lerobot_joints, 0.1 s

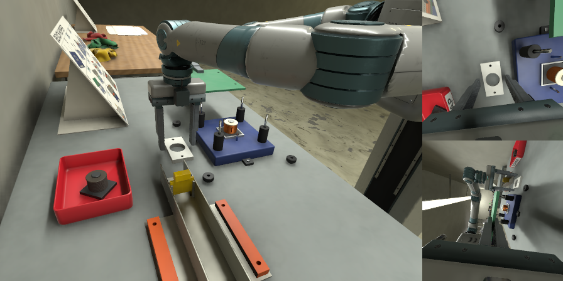R joints 70 52 -85 61 -7 94 -16, 613 -285 931, -23 97 0, 0 0 -100, 6. L joints 88 10 -92 68 89 -87 -18, 706 6 828, 0 0 -100, -97 -23 0, 73. Torso joints 613. Base. Camera 736 568 1175, -18 -84 -51, -98 17 7
{"right_j1.pos": 69.7, "right_j2.pos": 51.6, "right_j3.pos": -84.9, "right_j4.pos": 60.7, "right_j5.pos": -7.1, "right_j6.pos": 94.0, "right_j7.pos": -15.8, "right_grip.pos": 5, "left_j1.pos": 87.7, "left_j2.pos": 9.6, "left_j3.pos": -92.1, "left_j4.pos": 68.0, "left_j5.pos": 88.7, "left_j6.pos": -86.6, "left_j7.pos": -18.3, "left_grip.pos": 57, "t1.pos": 613.2, "forward.pos": 0.0, "left.pos": 0.0, "turn_left.pos": 0.0}

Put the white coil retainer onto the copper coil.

{"right_j1.pos": 69.4, "right_j2.pos": 51.5, "right_j3.pos": -84.7, "right_j4.pos": 60.5, "right_j5.pos": -6.4, "right_j6.pos": 94.3, "right_j7.pos": -15.9, "right_grip.pos": 0, "left_j1.pos": 86.6, "left_j2.pos": 9.3, "left_j3.pos": -92.4, "left_j4.pos": 67.7, "left_j5.pos": 87.9, "left_j6.pos": -85.7, "left_j7.pos": -18.3, "left_grip.pos": 57, "t1.pos": 613.5, "forward.pos": 0.1, "left.pos": 0.1, "turn_left.pos": 0.0}
